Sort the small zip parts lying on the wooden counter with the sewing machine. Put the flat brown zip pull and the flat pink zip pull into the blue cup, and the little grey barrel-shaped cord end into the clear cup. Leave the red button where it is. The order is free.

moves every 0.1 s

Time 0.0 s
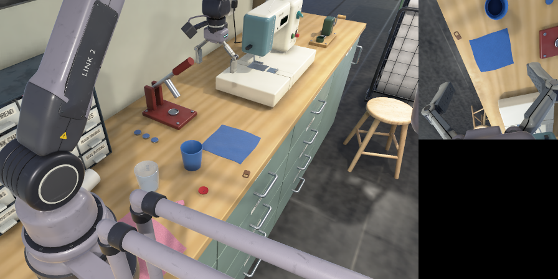C539 R503589436501600500416501554092

R500500500500500500460
R502504499500500500460
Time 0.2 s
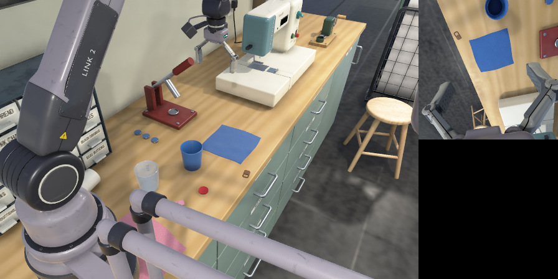C539 R503589435501600500416501554089

R505511496500499500460
R510522493500498501460
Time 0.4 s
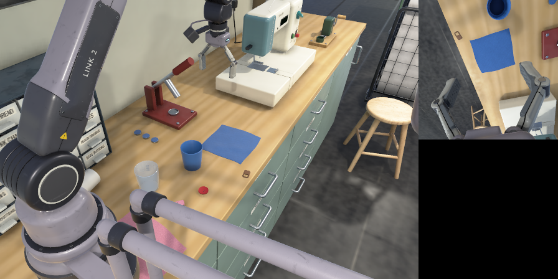C539 R504593434501600500416500554075

R514532489500497501460
R518539487500496500464
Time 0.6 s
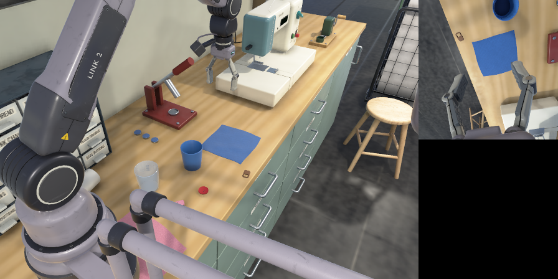C539 R507601432500600500414500551056

R519541486500495500500
R519543486500496500500
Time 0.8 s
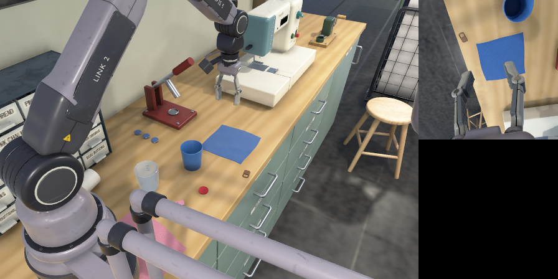C539 R512610428500600500412500548038

R519543486500496500500
R519543486500495499500
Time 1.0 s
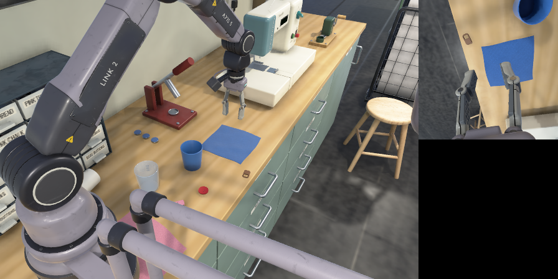C539 R516620425500600500411500545034

R519544486500495499500
R518545486500496500500
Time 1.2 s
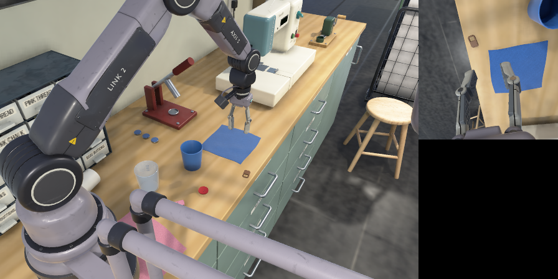C539 R520630422500600500409500542034

R517545487500496500500
R516543489500496500500
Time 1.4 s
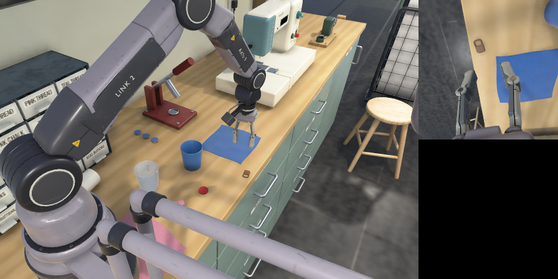C539 R524640419500600500408500539034

R514540491500496500500
R509534493500497500500
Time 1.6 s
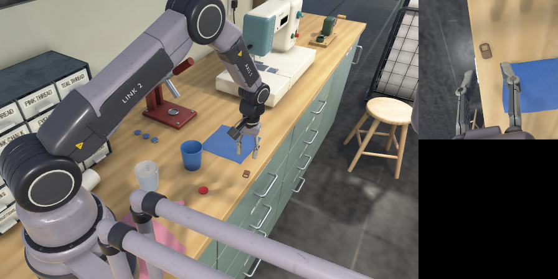C539 R526648417500600500407500536034

R504524496500498500500
R502513498
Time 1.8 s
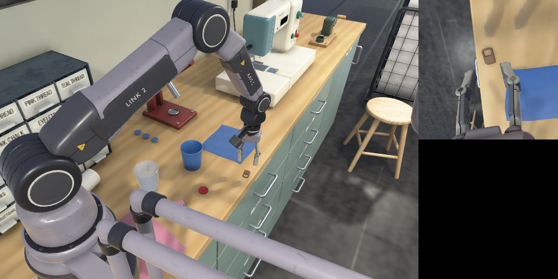C539 R527653417500600500406500535034

hold
R500501500
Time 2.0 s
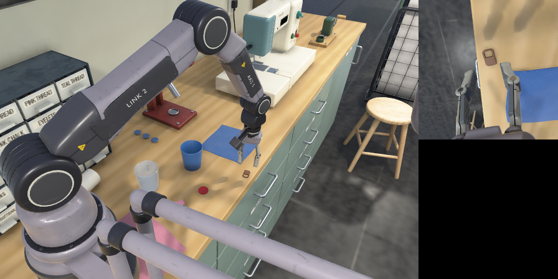C539 R527653416500600500406500535034

hold
hold
R500505501
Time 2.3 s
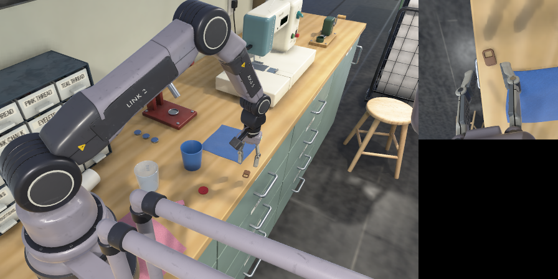C539 R527653416500600500406500535034

R499514501
R499520501
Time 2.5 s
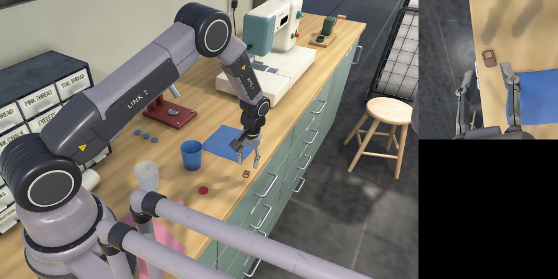C539 R527656417500600500406500535034

R499523501
R499520501
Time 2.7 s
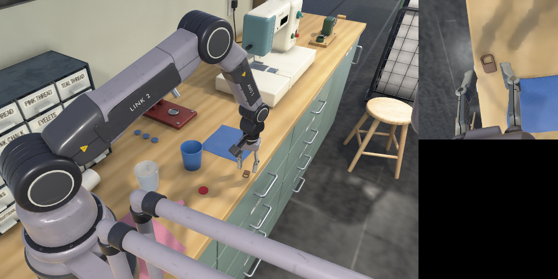C539 R527661417500600500406500535034

R499514500500501500482
R500508499
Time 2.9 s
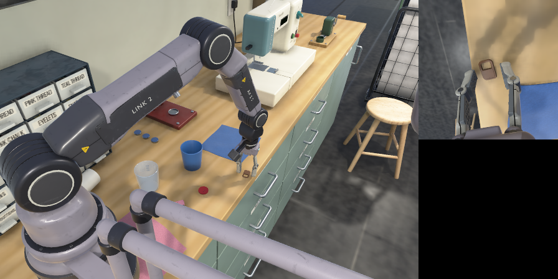C539 R527665417500600500407500536033

R501503500
hold
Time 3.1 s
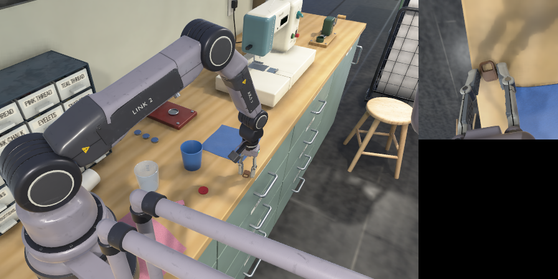C539 R527665417500600500407500536020

hold
R499500500
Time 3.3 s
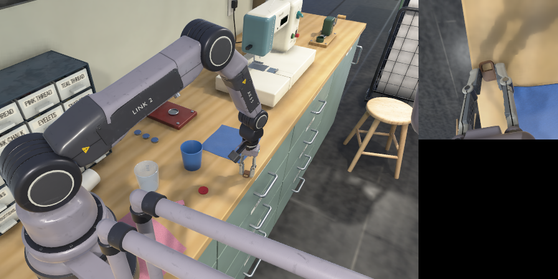C539 R527665417500600500407500536020

R499494500500500500496
R499484500500501500500
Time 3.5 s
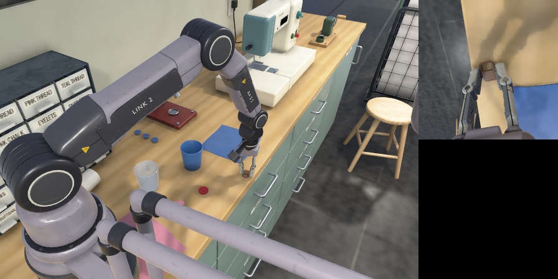C539 R527664417500600500407500536020

R495472502500505500500
R488465503500509500500
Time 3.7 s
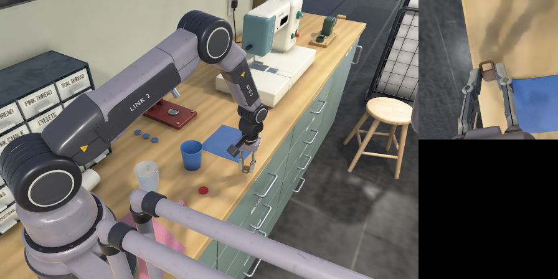C539 R526658417500600500408500539020

R478465505500511500500
R468468508500512500500
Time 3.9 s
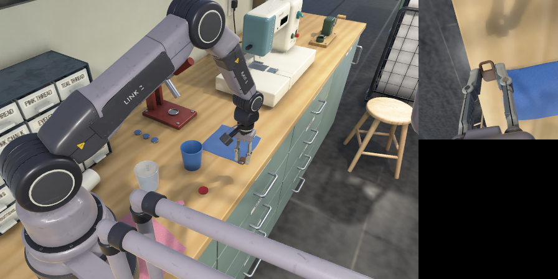C539 R521650419500600500412500547020

R461475509499512500500
R457482510499512500500
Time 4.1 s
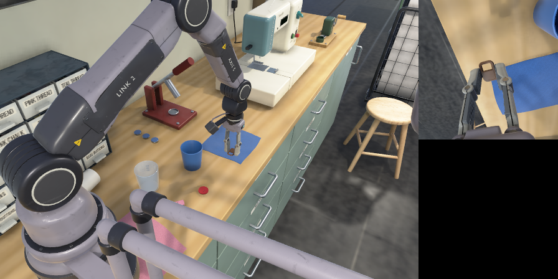C539 R513645421500600500416500555020

R456488511500512500500
R455492511500512501500
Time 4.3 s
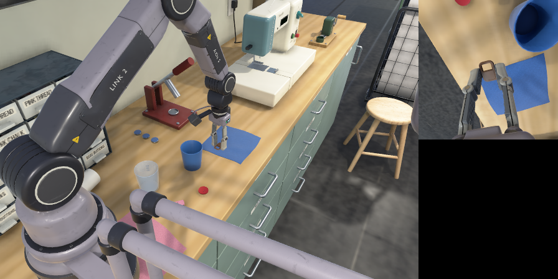C539 R503642424501600500422501562020

R457495510500511501500
R461497509500510500500
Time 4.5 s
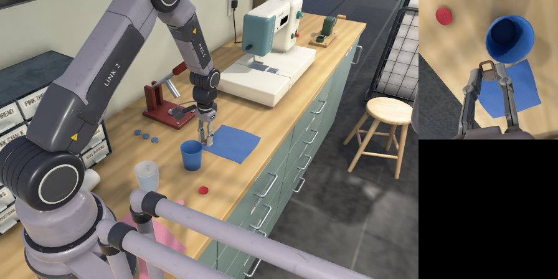C539 R493641426500600500427500569020

R471499507500508500500
R481500504500505500500
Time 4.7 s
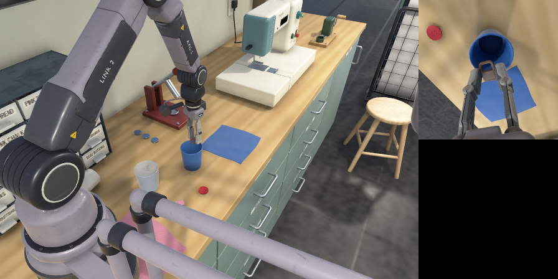C539 R486640428500600500432500573020

R491500502
hold
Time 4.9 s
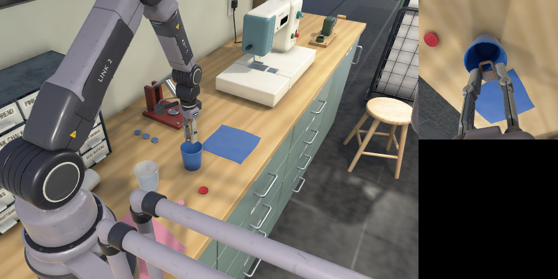C539 R484640429500600500433500574020

hold
hold
R501508498
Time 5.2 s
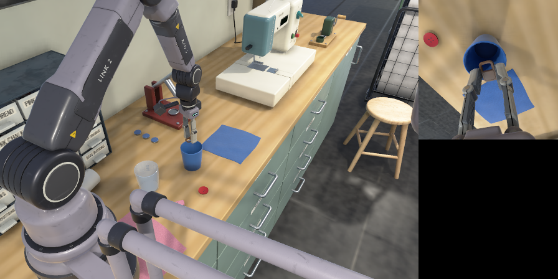C539 R484640429500600500433500574020

R502517496
R502525497
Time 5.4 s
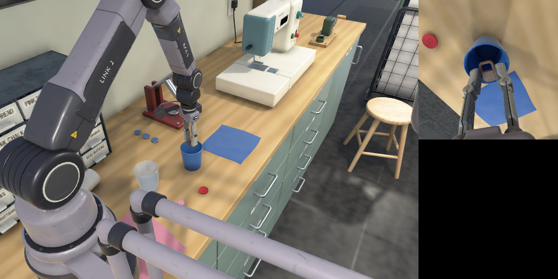C539 R484644428500600500433500574020

R501531499
R500531500
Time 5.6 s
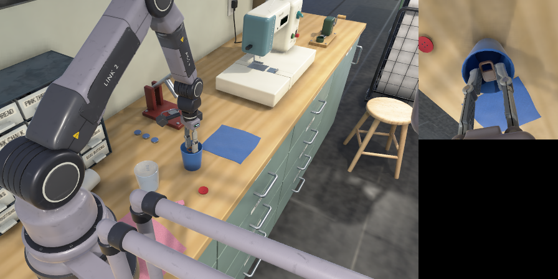C539 R485651428500600500433500574020

R500527500
R500521500
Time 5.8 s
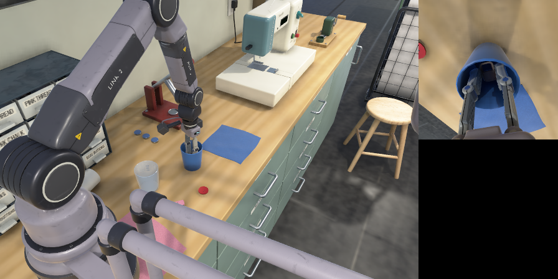C539 R485657428500600500433500574020

R500515499500500500510
R499508499500500500504
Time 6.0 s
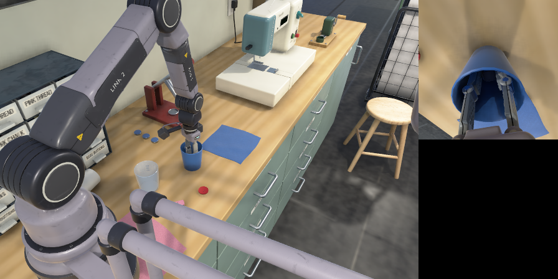C539 R485661428500600500433500574021

hold
hold
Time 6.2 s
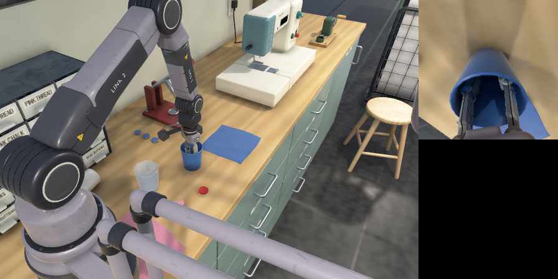C539 R485661428500600500433500574024

hold
hold
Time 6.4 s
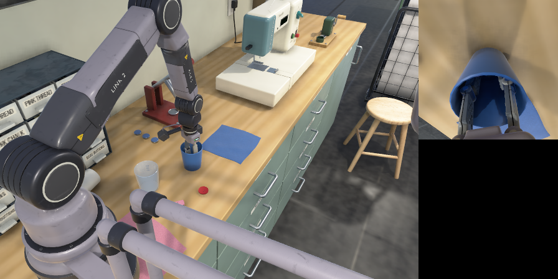C539 R485661428500600500433500574024

hold
R500488500
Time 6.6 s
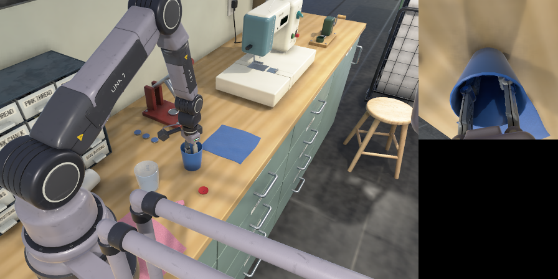C539 R484661428500600500433500574024

R501475501
R501463501
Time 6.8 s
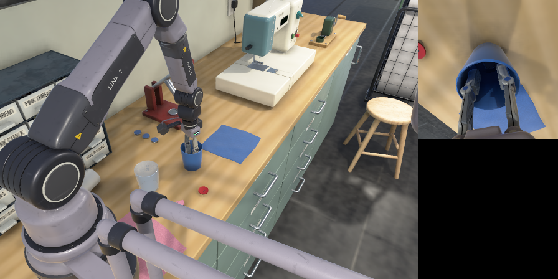C539 R485654428500600500433500574024

R500456498500501500510
R497464485500502500500
